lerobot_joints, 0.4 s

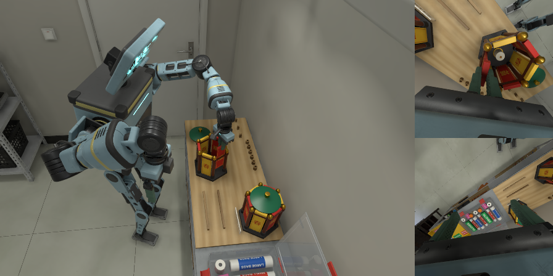R joints 165 52 -132 75 -58 115 -165, 379 -453 592, 0 0 -100, 0 100 0, 110. L joints 117 10 -117 78 115 -73 111, 496 44 267, -1 0 -100, -78 63 1, 12. Torso joints 517. Base. Camera 605 -877 1273, -14 68 -72, 97 24 4
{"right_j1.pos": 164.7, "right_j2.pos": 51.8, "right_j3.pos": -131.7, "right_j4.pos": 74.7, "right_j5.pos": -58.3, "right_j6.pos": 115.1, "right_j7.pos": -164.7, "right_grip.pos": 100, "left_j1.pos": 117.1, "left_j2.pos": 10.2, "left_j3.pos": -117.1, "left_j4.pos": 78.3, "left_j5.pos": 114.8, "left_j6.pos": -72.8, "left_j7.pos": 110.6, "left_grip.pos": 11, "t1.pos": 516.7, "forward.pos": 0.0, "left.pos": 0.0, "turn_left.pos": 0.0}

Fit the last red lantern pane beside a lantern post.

{"right_j1.pos": 164.4, "right_j2.pos": 51.7, "right_j3.pos": -131.8, "right_j4.pos": 74.7, "right_j5.pos": -58.3, "right_j6.pos": 115.0, "right_j7.pos": -164.7, "right_grip.pos": 100, "left_j1.pos": 111.4, "left_j2.pos": 9.2, "left_j3.pos": -119.8, "left_j4.pos": 77.8, "left_j5.pos": 111.0, "left_j6.pos": -67.5, "left_j7.pos": 111.7, "left_grip.pos": 0, "t1.pos": 517.6, "forward.pos": 0.0, "left.pos": -0.1, "turn_left.pos": 0.0}
